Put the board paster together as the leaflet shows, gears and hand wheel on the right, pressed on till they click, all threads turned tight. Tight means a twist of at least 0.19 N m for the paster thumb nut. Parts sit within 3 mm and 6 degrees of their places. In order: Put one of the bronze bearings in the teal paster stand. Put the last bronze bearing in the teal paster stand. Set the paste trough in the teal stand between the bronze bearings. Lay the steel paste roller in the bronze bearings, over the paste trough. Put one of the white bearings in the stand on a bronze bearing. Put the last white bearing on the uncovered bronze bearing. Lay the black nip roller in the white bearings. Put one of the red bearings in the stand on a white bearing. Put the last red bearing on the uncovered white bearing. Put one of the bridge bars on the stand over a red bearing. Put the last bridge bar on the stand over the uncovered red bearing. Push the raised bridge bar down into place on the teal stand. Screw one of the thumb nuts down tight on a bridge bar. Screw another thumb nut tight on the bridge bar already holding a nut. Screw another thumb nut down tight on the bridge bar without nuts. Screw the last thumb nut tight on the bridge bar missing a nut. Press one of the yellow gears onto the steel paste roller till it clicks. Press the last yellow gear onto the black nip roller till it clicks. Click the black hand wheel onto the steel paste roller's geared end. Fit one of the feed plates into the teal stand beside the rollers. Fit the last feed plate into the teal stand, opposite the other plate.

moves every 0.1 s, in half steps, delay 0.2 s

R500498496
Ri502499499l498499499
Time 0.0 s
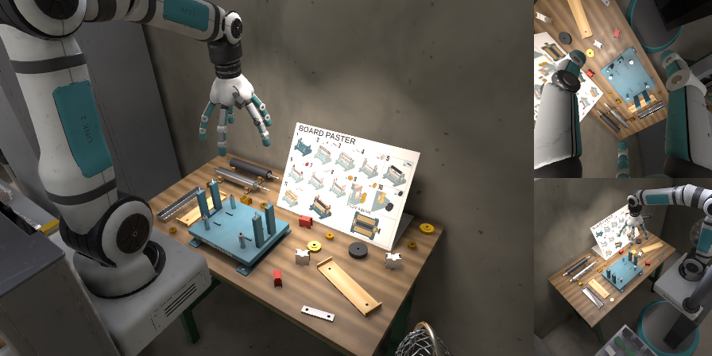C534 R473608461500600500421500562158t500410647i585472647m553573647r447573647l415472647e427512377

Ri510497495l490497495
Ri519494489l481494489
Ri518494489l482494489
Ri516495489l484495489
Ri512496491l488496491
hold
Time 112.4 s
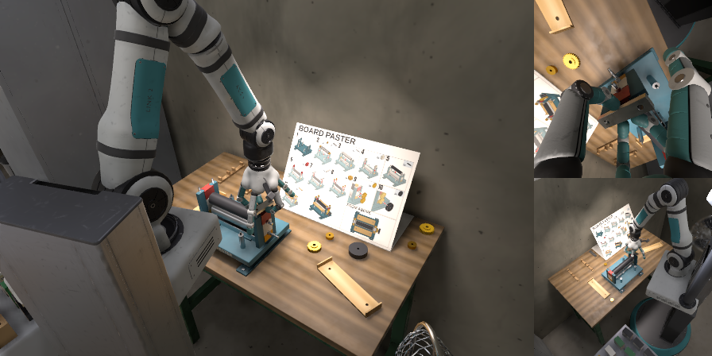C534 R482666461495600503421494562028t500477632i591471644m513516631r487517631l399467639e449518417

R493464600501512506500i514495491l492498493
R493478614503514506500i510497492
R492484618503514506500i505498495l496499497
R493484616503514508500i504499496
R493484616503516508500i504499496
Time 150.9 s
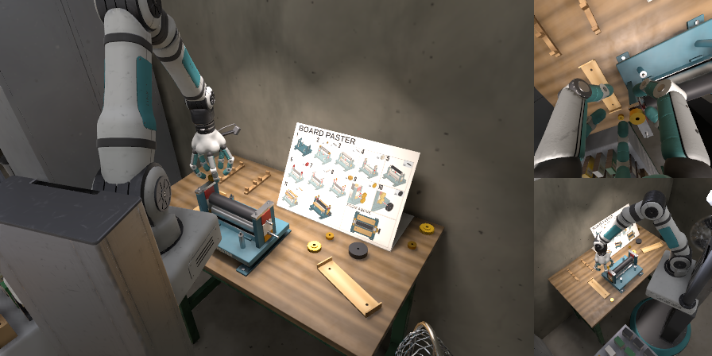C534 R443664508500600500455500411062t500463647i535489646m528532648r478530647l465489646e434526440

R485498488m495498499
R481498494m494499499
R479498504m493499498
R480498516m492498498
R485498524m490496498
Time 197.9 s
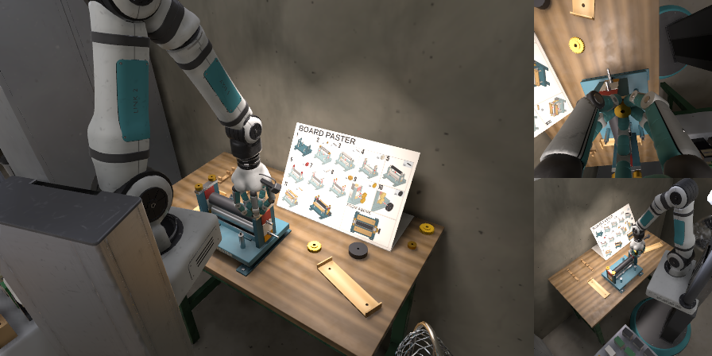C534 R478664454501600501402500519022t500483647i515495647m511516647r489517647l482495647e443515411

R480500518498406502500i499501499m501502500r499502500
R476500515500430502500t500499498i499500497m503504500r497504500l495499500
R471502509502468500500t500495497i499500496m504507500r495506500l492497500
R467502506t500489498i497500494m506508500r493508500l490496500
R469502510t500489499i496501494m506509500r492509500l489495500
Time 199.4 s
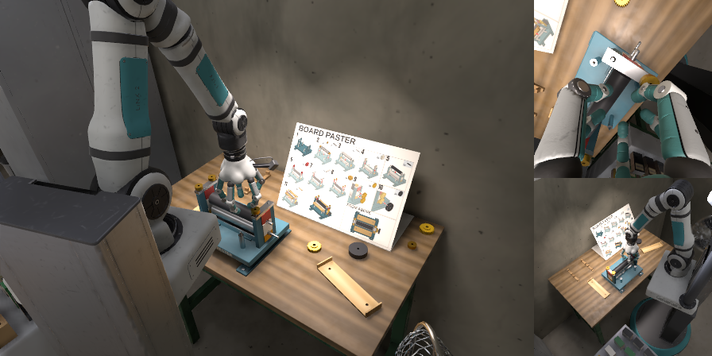C534 R469664464500600500414500449059t500463647i528492642m522530647r478530646l465489646e441516415

R511502471i511495505
R501500472i510497504
R491500477i507501502
R484500484i503503501
R478498495i501505500
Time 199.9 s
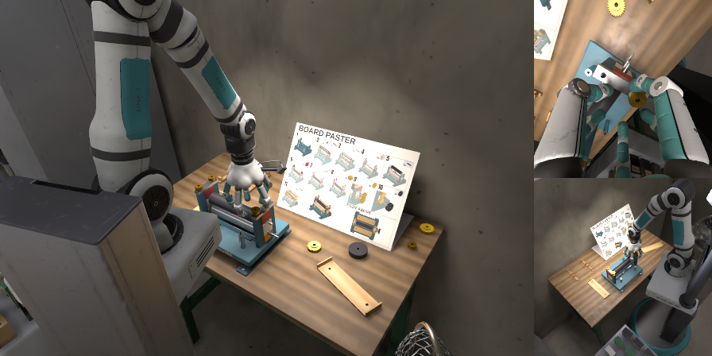C534 R474664459500600500414500448059t500463647i536480648m522530647r478530646l465489646e442516413

R475498505i498505499
R477500511i494508498
R480500520i488510497
R487500527i484511496
R499498528i480506495
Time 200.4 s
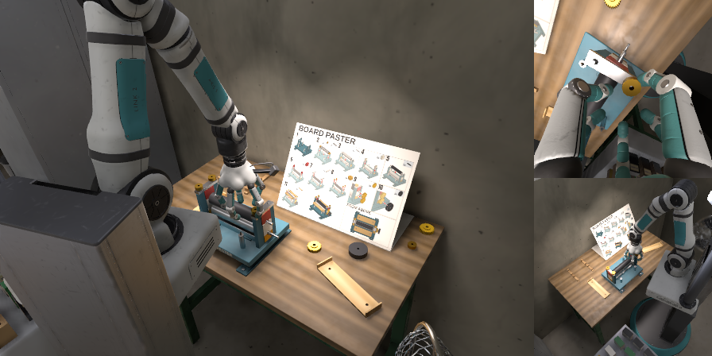C534 R468664458500600500414500449059t500463647i549482649m522530647r478530646l465489646e440515412

R511498525i483501496
R520500516i488498497
R526500505i494495499
R527500493i501496501
R526500485i505494503
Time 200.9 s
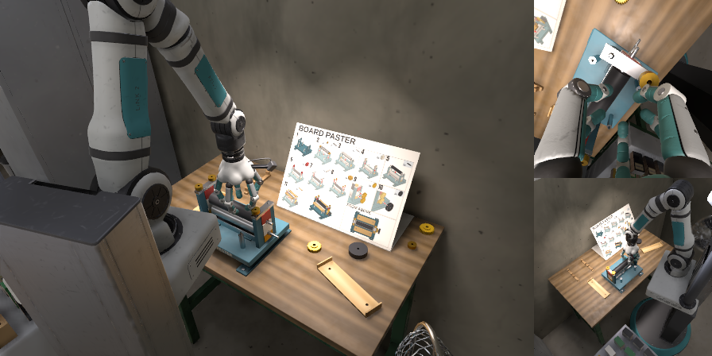C534 R469664464500600500414500449059t500463647i526496643m522530647r478530646l465489646e442516416

R521500476i510493505
R515502478i514493506
Ri519495507
Ri522498507
Ri520500505
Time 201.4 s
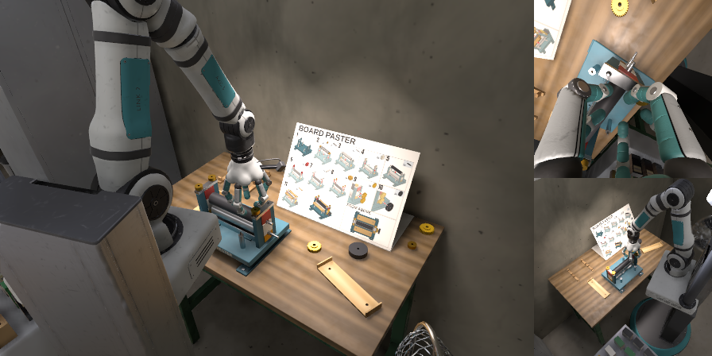C534 R474664461500600500414501448059t500463647i520487641m522530647r478530646l465489646e443516414

Ri514503503
Ri507503501
R499498492i496503499
R498498484i492503498
R492498481i492503498
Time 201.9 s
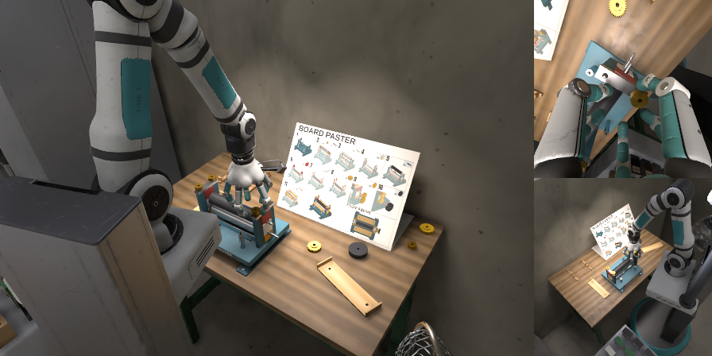C534 R474664460500600500414500448059t500463647i544486649m522530647r478530646l465489646e443516414

R484500484i493503498
R476500495i493504498
R473500505i492504498
R476500513i489505497
R481498524i487503497
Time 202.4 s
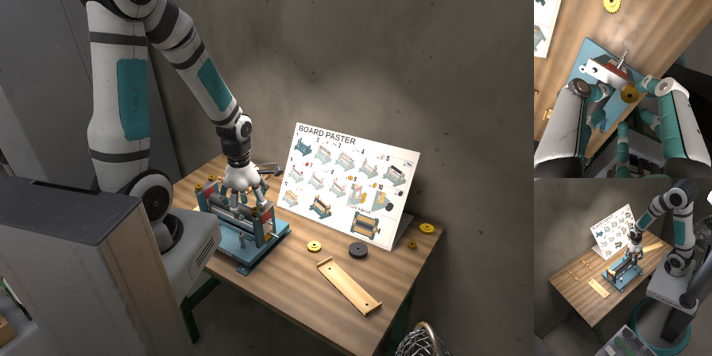C534 R471664457500600500414500449059t500463647i542486648m522530647r478530646l465489646e441515412

R489498527i487501497
R499498526i490499498
R512500521i494497499
R520500514i498495500
R524500503i501494501
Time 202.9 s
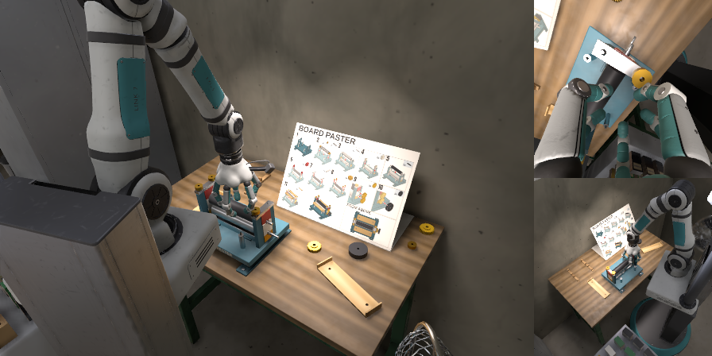C534 R466664462500600500414500449059t500463647i531495645m522530647r478530646l465489646e440516414

R527500495i505492502
R526500485i508492503
R521502476i511494504
R511502471i514496504
R501502470i515499504
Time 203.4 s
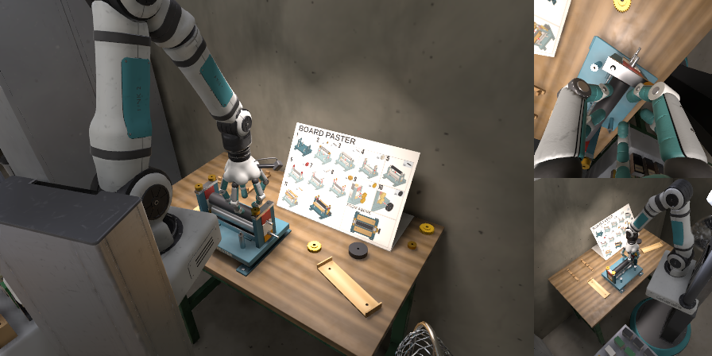C534 R472664463500600500414500449059t500463647i523488643m522530647r478530646l465489646e442516415

R491500475i514502503
R482500480i510505502
R477500491i505507501
R475498503i500506500
R476498513i496506499
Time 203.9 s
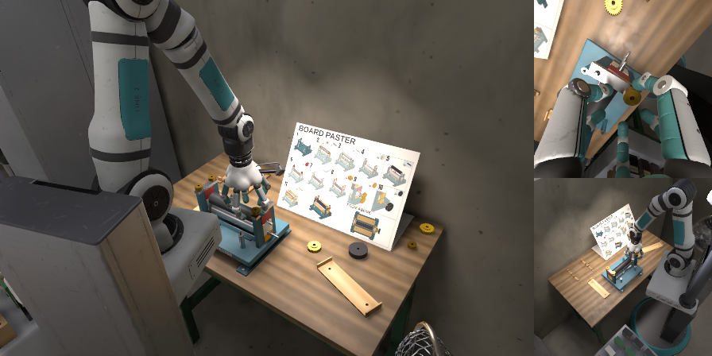C534 R472664457500600500414500448059t500463647i541482648m522530647r478530646l465489646e442516412

R480500520i491506499
R489500525i488504498
R499498526i486503497
R509498523i487501497
R520500516i489498498
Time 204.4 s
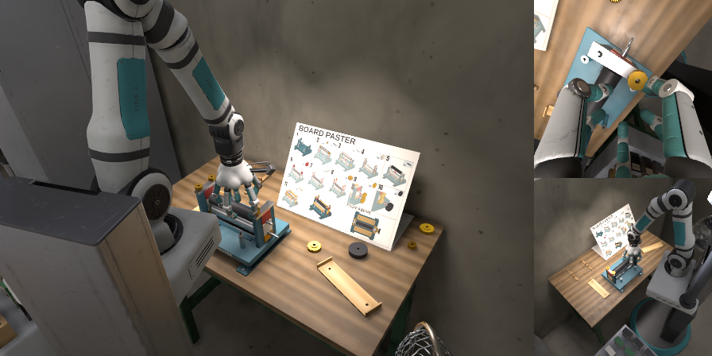C534 R466664461500600500414500449059t500463647i545493648m522530647r478530646l465489646e440516414

R528500505i494494500
R531500495i498492501
R528502487i504489503
R523502478i510489505
R515502478i515488506
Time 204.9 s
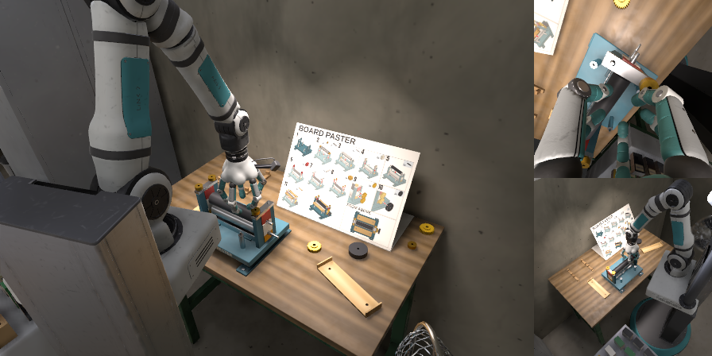C534 R471664464500600500414500449059t500463647i524498642m522530647r478530646l465489646e442516416

Ri519491507
Ri521492506
R501502494i517496504
Ri511500501
Ri499508499
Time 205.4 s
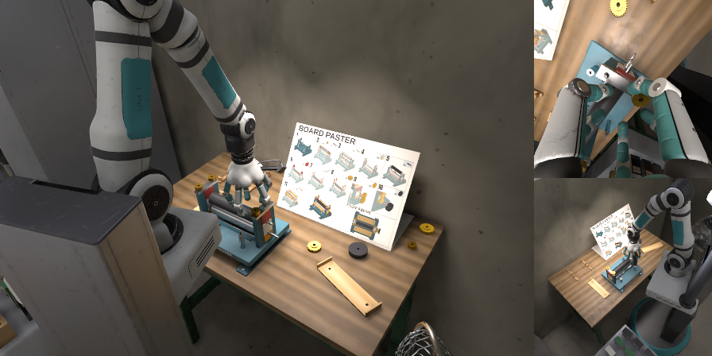C534 R474664461500600500414500448059t500463647i534480647m522530647r478530646l465489646e443516415

R500498496i494509498
R499498488i493507499
R496500481i494505499
R486500480i495506499
R477498487i495507498
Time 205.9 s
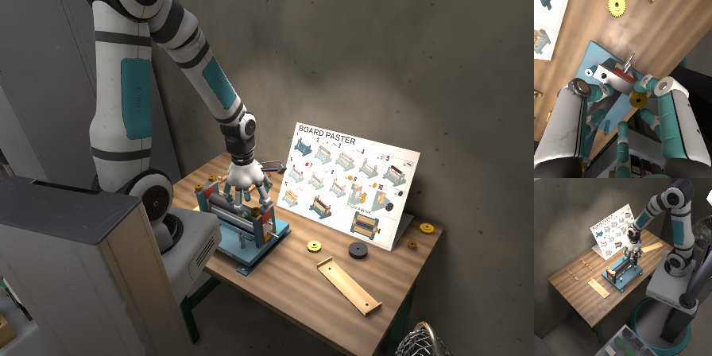C534 R474665460500600500414500448059t500463647i539484647m522530647r478530646l465489646e443516414

R472498499i494508498
R473500509i491508497
R478500518i488506497
R485498524i487503497
R495498528i490502497
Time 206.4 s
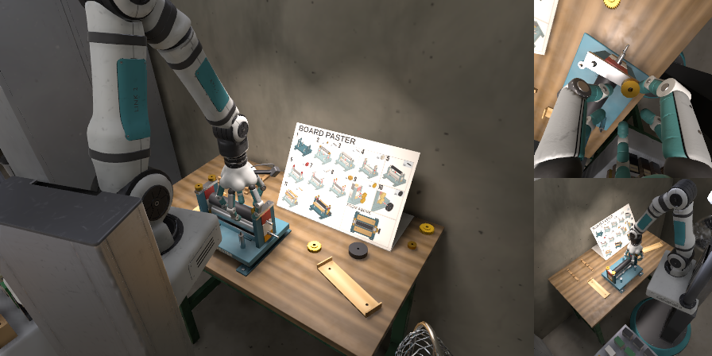C534 R469665458500600500414500449059t500463647i542491648m522530647r478530646l465489646e441515412

R503498525i492497498
R514500516i496495500
R521500506i502495501
R527498497i506494503
R527500489i509492503
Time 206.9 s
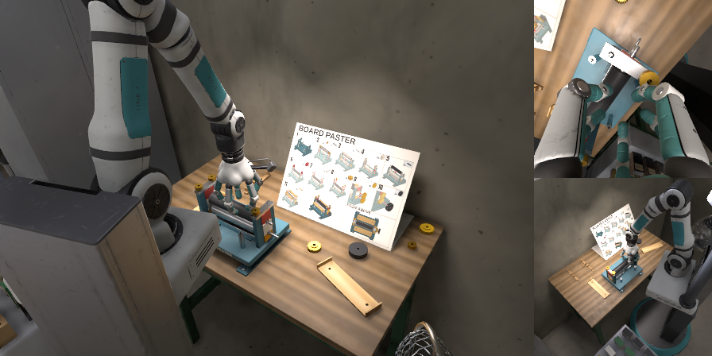C534 R468665464500600500414500449059t500463647i528494644m522530647r478530646l465489646e441516416

R523502478i512493504
R515502472i515495505
R506502468i516497505
R495502471i515501504
R486500478i510504502
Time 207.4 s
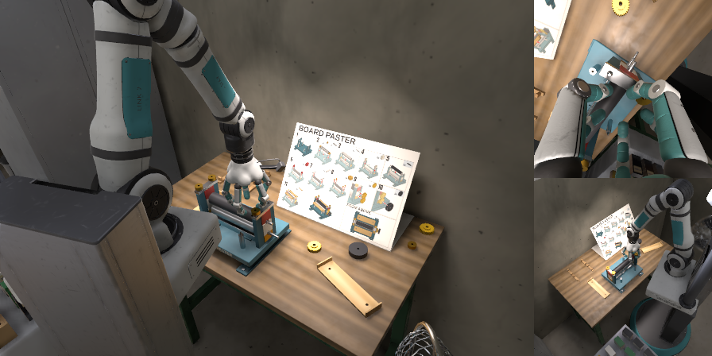C534 R474664461500600500414501448059t500463647i531483646m522530647r478530646l465489646e443516414

R479498488i504504500
R476498499i496504499
R475500509i493504498
R480500518i491504498
R485498522i487503497
